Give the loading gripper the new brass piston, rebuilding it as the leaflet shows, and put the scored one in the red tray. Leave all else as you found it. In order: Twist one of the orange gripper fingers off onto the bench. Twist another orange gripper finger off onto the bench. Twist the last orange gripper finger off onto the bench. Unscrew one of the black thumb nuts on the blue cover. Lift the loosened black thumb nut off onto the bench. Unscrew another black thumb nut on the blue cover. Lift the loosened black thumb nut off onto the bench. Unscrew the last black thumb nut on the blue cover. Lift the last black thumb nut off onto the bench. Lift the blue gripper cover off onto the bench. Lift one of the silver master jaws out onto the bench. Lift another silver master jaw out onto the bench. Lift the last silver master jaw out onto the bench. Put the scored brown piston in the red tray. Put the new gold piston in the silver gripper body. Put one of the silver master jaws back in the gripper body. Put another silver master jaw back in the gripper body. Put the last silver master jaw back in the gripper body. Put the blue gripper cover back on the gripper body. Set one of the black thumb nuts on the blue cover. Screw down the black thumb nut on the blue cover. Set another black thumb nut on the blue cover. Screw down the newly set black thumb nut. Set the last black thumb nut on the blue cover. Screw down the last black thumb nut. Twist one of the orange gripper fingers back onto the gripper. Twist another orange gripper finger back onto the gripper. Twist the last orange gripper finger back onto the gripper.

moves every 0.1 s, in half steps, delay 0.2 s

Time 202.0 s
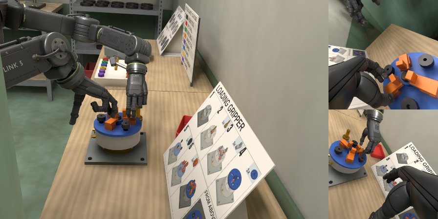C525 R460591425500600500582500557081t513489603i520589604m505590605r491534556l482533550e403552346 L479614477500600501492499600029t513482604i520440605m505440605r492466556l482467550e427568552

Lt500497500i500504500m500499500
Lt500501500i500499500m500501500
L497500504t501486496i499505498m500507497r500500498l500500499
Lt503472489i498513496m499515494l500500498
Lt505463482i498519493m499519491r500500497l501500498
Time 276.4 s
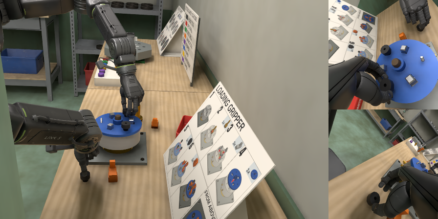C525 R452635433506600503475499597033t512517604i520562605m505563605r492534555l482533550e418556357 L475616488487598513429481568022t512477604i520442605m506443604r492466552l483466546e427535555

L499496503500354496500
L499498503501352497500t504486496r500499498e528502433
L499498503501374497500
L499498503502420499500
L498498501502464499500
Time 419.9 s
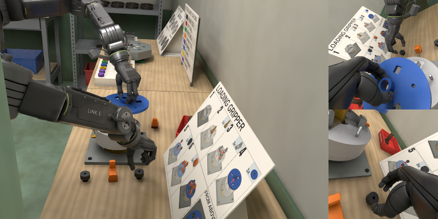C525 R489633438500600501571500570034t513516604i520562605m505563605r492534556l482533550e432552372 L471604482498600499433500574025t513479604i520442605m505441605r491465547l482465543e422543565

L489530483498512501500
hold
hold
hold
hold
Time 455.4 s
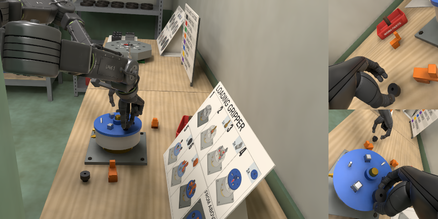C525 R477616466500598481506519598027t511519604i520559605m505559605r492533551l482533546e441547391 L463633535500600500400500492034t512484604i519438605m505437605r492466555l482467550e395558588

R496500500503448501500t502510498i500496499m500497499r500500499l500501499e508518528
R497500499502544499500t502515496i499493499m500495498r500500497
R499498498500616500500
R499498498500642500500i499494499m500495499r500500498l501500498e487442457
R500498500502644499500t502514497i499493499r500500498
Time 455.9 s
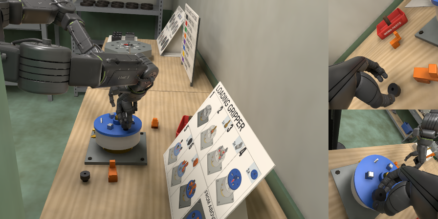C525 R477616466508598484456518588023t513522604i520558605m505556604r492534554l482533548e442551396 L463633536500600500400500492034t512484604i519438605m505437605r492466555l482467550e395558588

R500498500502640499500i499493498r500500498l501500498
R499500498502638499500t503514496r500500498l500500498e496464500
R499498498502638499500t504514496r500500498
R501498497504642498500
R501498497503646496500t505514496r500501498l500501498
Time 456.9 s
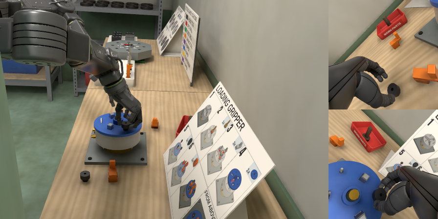C525 R476616466482598505596518481022t512522604i520557605m505556605r492535548l482535543e443536403 L463633535500600500400500492034t512484604i519438605m505437605r492466555l482467550e395558587

hold
R500498500
Rt504513497i499494499r500501499l500501500
R501498502500464500500t502506499i500498500m500498500
R501498502500416500500t500499500i500501500m500501500r500499500l500499500
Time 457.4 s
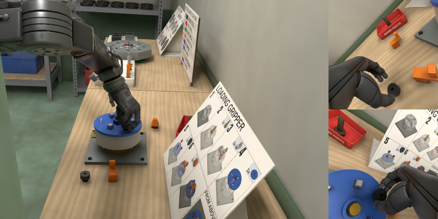C525 R476616466484599507591517463022t512522604i520557605m505556605r492536547l482535543e443535406 L463633535500600500400500492034t512484604i519438605m505437605r492466555l482467550e395558587

R499498503500374500500r500499501l500499500e489498440
R499498503500356500500t500499500i500502500m500502500
R496498502499354498500t499499500i500503500m500502500e487498450
R496498500501358497500i500502500
R497498499502362499500i500499500
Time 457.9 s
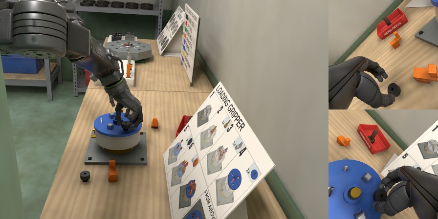C525 R476616466482598496596518521026t512520605i520558605m505558605r492535548l482534543e441535398 L463633536500600500400500492034t512484604i519438605m505437605r492466555l482467550e395558587

R497498499502364499500
R499498498502362499500t501499500i500499500r500500502l500500501
R497500499503358501500i500501500l501499504
R495500498503354501500t501504500i500497500m500496500r500499507l501499507e514570531
R493498499501352502500t501505499i500499500m500499500
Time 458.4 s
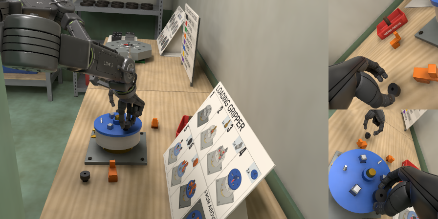C525 R476616466495598482530519593027t512519605i520559605m505560605r492535548l482534543e440541391 L463633536500600500400500492034t512484604i519438605m505437605r492466555l482467550e395558587

R493498499503388501500t501510498i500496499m500497499r500499503l500500502
R496498500503478501500t501513497i499494499m500496498r500500498l500500498
R500500500500568500500t500514496i499494499m500494498e495482473
R500498500499626498500t500515496i499494499
R502498499500644500500m500495499r500500498l501501498e486430464
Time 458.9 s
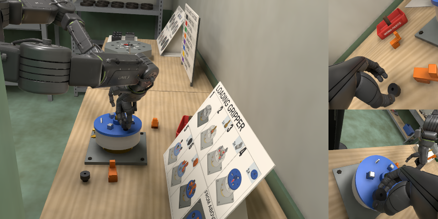C525 R477616466509599485449517584023t514522604i520557605m505557604r492534554l482533549e443552397 L463633536500600500400500492034t512484604i519438605m505437605r492466555l482467550e395558588

R502498499502642499500i499493498r500500498
R502498499503638501500r500500498l500500498e494434501
R499498498502638499500r500500498l500500498e498476501
R501498497502640499500
R501498497504646498500
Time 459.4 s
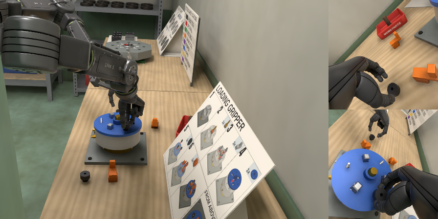C525 R476616466491598484550519584022t512523604i520557605m505557605r492534550l482534545e440538391 L463633536500600500400500492034t512484604i519438605m505437605r492466555l482467550e395558587

R501498497503648496500t503514496i499494499r499501499l500501499
R501498497501650497500e516496569
R499498498499634498500t502511497i499496499m500496499e513476581
R499498498499552498500t501504499i500499499m500499499r501500500l500499500e505468547
R500498500497458499500t500499500i500501500m500501500r501499501
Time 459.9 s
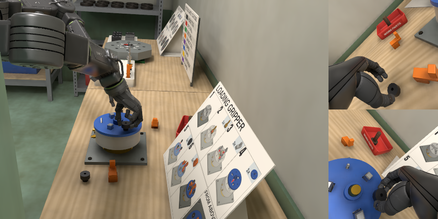C525 R476616466483598500598517507022t512523604i520557605m505557605r492535548l482535544e442539397 L463633535500600500400500492034t512484604i519438605m505437605r492466555l482467550e395558587

R498498501498386501500t501499500i500502500m500501500e489488458
R497498499498360501500t501499500i500503500m500502500
R497498499500356500500t500499500m500502500
R497498499500360500500i500501500
R498498501502362499500i500499500
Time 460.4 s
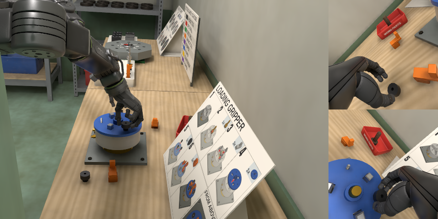C525 R476616466483598495595518527026t512520604i520558605m505558605r492534549l482534544e441534397 L463633536500600500400500492034t512484604i519438605m505437605r492466555l482467550e395558587

R496498500502364499500i500499500l500500501
R496498500503362501500t500499500i500500501r500500502l500500502
R495498498501356502500t501501500i500502501m500501501r499500505l501499503
R495500498502352504500t501505500i500497501m500496501r499500506l500499506e515568542
R493500499502352504500i500496500
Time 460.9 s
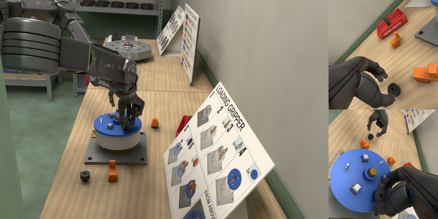C525 R477616466497598482525519595028t512519604i520559605m505560605r492534549l482533545e441542390 L463633536500600500400500492034t512484604i519438605m505437605r492466555l482467550e395558587

R494498501503412501500t500501500i500498500m500499500l500500503
R496498500503508501500t500504499i500497499m500499499l500501500e501496497
R499498498500592500500t500511497i499495498m500497498r500500498l501500498
R501498497500636500500t500515496i499493498m500495498l501500498
R502496499502644499500t502514496m500495498r500500497l501500498
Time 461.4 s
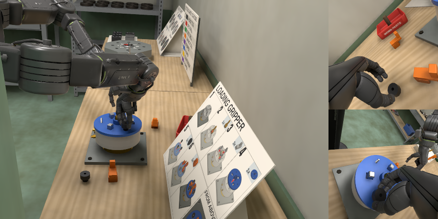C525 R477616466509598485451518585025t514520605i520558606m505558605r491534555l482533550e443552397 L463633536500600500400500492034t512484604i519438605m505437605r492466555l482467550e395558588

R500496500504642498500t503514496i499491498m500494498l501500498
R500498500504638500500r500500498e495448498
R500498500503638501500r500500498l500500498e500480504
R499498498503642501500r500500498l500500498
R501496497502646499500
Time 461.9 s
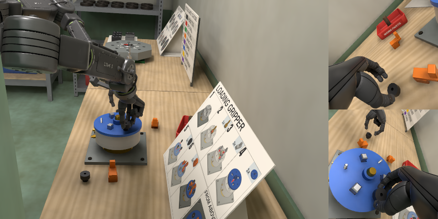C525 R477616466490598485556518581021t512523604i520557605m505556604r492534552l483533547e440538391 L463633536500600500400500492034t512484604i519438605m505437605r492466555l482467550e395558587

R499496498501648497500t504514496r500500498l500500498e515496558
R499496498499650498500e516488578
R499498498499632498500e512476584
R499496498499586498500t504514496r500501498l500501499
hold
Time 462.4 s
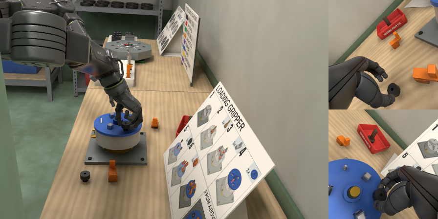C525 R476616466482598501598518500021t512523604i520557605m505556604r492533549l482533544e442538398 L463633535500600500400500492034t512484604i519438605m505437605r492466555l482467550e395558587

R499496498497512499500
Rt506515496r500501499l500501499
hold
hold
R501498502500452500500t503509498i499495499m500497499e496494480
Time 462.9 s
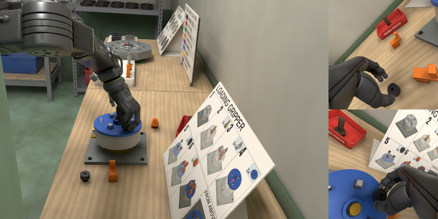C525 R476616466485599507592517463021t512522604i520556605m505556604r492535547l482534543e443535405 L463633535500600500400500492034t512484604i519438605m505437605r492466555l482467550e395558587

R500498504499402503500t500502500i500499500m500499500
R499496503498364501500t499499500i500501500m500501500e487494437
R497498504498354501500t499499500i500502500m500502500
R496498502500356500500t500498500i500503500m500502500e488500452
R496498500502360499500m500502500
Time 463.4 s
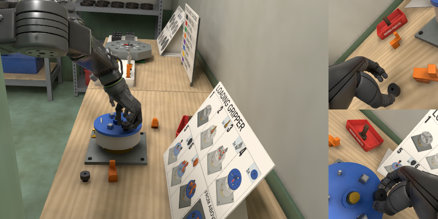C525 R477616466483598496597518517024t513520605i520557605m505557605r492535547l482535543e441534397 L463633535500600500400500492034t512484604i519438605m505437605r492466555l482467550e395558587

R497498499503364501500m500502500
R497498499503364501500
R497500499503362501500t500499500r500499501l500499501
R495500498503358501500t500502500i500499500r500499505l500499505
R493500499501354502500t500505500i500495500m501496501r500499508l501498507e513568538
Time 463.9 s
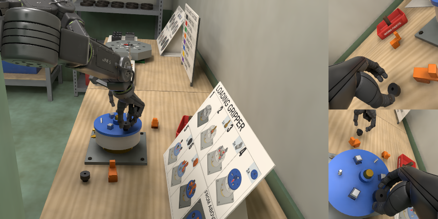C525 R477616466495598482534519592029t513519605i520560605m505560605r492535547l482535543e441542391 L463633536500600500400500492034t512484604i519438605m505437605r492466555l482467550e395558587

R492498497501352502500l501499506
R494498501501412502500i499499500m500496500
R497498499503508501500t500506499i499497499m500499499e500500500 Le504500498
R499498498500592500500t500512496i499495498m500498498r500500498l500501498
R501498497500634500500t500517495i499493498m500496498l500500498
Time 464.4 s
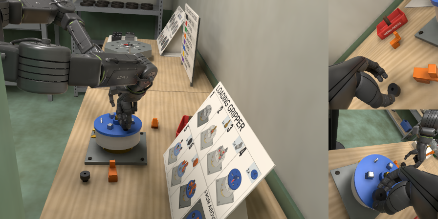C525 R476616466509598485448518584024t513521605i520558606m505557606r492534555l482533550e443552397 L463633536500600500400500492034t512484604i519438605m505437605r492466555l482467550e395558587

R499498498502644499500t502515496m500495498e488434468
R500498500504642498500i499491498m499493498r500500498l501500498
R500498500502638499500t504514496r500500498e495442503
R499498498502638499500r500500498l501501498e500480509
R499498498502640499500
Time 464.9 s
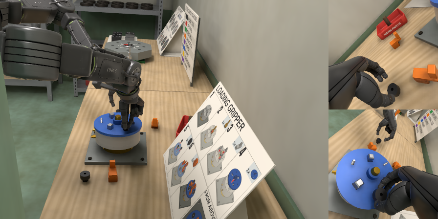C525 R477616466494598483539518590022t511523604i520557605m505557605r492534552l482533547e440539391 L463633535500600500400500492034t512484604i519438605m505437605r492466555l482467550e395558587

R501496497503646496500t506515496i498493498r500500498l500500498
R499498498501648497500e515502555
R499498498501650497500e516490573
R499498498499614498500t503509498i499495499m500497499e511472578
R500498500499524498500t501502500i500499500m500499500r500500501l500500501
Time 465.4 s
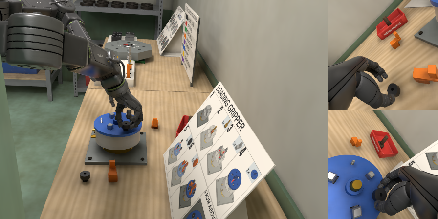C525 R476616466482598497596518521021t510523604i520557605m504556604r492534550l483533545e441539395 L463633535500600500400500492034t512484604i519438605m505437605r492466555l482467550e395558587

R501496502497436499500t502499500i500501500m500501500e493482483
R499498503497380499500t504499500i500502500m500502500e489492454
R496498502499362498500t503498500i500503500m500503500
R496498500500358500500i500503500m500503500
R496498500500358500500t500499500i500502500m500501500
